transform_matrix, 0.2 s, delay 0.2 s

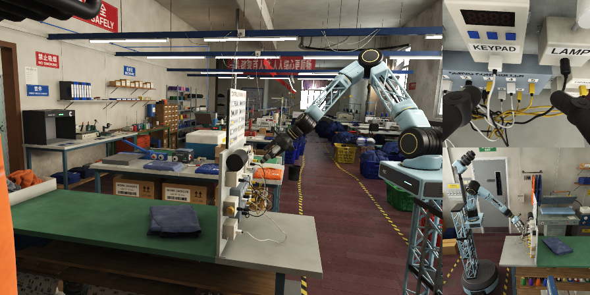R 711 -260 391, 69 -13 -71, -19 -98 0, 80, tips 0 -53 176, 30 124 157, 0 50 178, -30 125 157. Base. Camera 876 1412 702, 4 -99 -15, -100 -5 3
matrix: 0.699 -0.186 0.691 0.711 -0.133 -0.983 -0.130 -0.260 0.703 -0.001 -0.711 0.391; gripper: 0.080; thumb: 0.000 -0.053 0.176; index: 0.030 0.124 0.157; middle: 0.000 0.050 0.178; ring: -0.030 0.125 0.157
base: 0.000 0.000 0.000

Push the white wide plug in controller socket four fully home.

matrix: 0.704 -0.384 0.597 0.702 -0.312 -0.923 -0.226 -0.269 0.638 -0.027 -0.770 0.391; gripper: 0.108; thumb: 0.000 -0.068 0.176; index: 0.030 0.125 0.157; middle: 0.000 0.065 0.178
